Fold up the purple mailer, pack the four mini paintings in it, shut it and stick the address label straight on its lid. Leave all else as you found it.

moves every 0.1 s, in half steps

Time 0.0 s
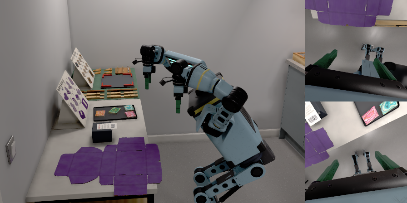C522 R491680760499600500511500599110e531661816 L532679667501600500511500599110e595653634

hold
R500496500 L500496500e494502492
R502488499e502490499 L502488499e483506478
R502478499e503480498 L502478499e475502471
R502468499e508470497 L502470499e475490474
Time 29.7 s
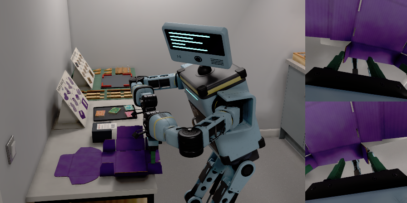C522 R495726674500600494493506600070e475675752 L499727624499600505493495600070e536666554

hold
R499506496494498499464 L500506503504500499464
R499506493489498499500e504502518 L499506506513500500500
R497508487479500499500 L499508511523500500500
R499518470470500498500 L496516528531500501500
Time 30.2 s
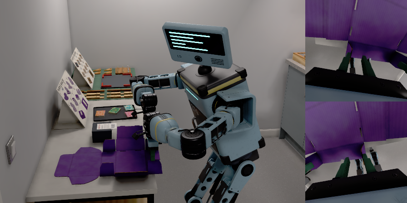C522 R495726671501599484493516598034e475675754 L499727627499599516493484598034e539668553

R500528457466500496500 L496524541534498501500e519530488
R501542462472500496500 L497542538528498501500e512534496
R501548469479500499500 L495548532520500502500
R502546480 L498548520
R502548493 L502548509503500500500
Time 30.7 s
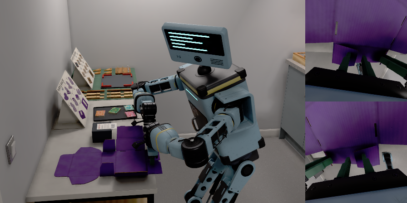C522 R495737663503594466493534594034e478686758 L498738635497594533493466594034e541676552

R499538496 L500538503
R500526497 L498526501
R502514499 L498514501
hold
R502510499 L500510500
hold
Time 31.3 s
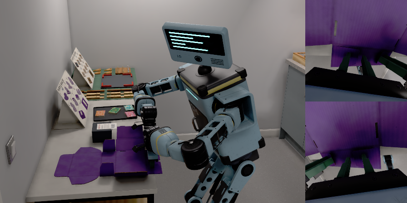C522 R495741662502594466493534594034e479689757 L498742635497594533493466594034e541679553

hold
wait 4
R494460505513494500540e483460478 L501484494
R483416508526484505540 L502460486497500500500
R474420500527464509540 L504452472491500505500
R471456495523446507540 L509464463482498509500
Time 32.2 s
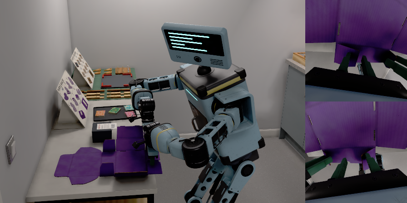C522 R492729663502598481478519596063e475678750 L498735632496595530493470595034e542675551

R465482491519438508531 L513482465477496516500
R466496489516436508500 L514496469476496521500e511482491
R465506487513434507500 L515504471477496523500e509486493
R463512485511434507500 L515506471476496524500
R466522486508434507500 L515506473476496524500
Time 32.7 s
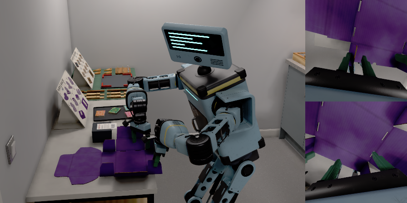C522 R482728660502600497426503567094e473672739 L502734623476597508493490599034e545671548

R465528484505434506500 L513502477479496522500
R465540484502434503500e503506478 L509502485487498513500
R465544484501434502500e504508482
R466546483498434501500e504514479 L500502500498500501500
R469546483498438501500 L500502500
